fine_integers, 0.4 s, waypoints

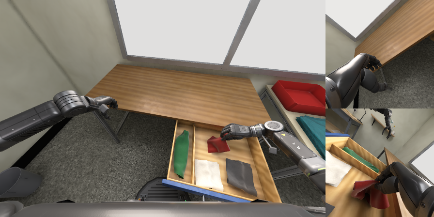R 359 -361 846, 9 40 -91, 20 89 41, 0, tips 15 36 125, 22 50 125, 3 49 127, -12 47 122, -28 49 109. L 440 271 993, 8 -2 -100, -97 21 -8, 56, tips 15 -11 125, 21 -82 125, 4 -83 126, -13 -83 121, -27 -85 109. Base. Head 0 49. Camera 72 -1 1446, 66 0 -75, 0 -100 0
35947,-36054,84581,3392,30121,6478,0,1499,3581,12545,2235,4967,12549,327,4912,12652,-1214,4722,12189,-2794,4898,10921,43955,27104,99334,-19406,24006,-1004,5594,1506,-1136,12453,2118,-8191,12549,390,-8269,12566,-1302,-8310,12145,-2725,-8517,10918,0,0,0,-13,8487

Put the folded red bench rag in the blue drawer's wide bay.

35002,-41251,78440,3448,30773,3548,40,1723,6151,11562,1955,3633,11982,460,4046,12193,-1213,4770,12188,-2785,4896,10921,43976,27122,99319,-19410,24010,-1019,5598,1514,-1122,12452,2112,-8179,12550,393,-8285,12569,-1299,-8327,12147,-2714,-8515,10920,4,-2,2,-12,8481
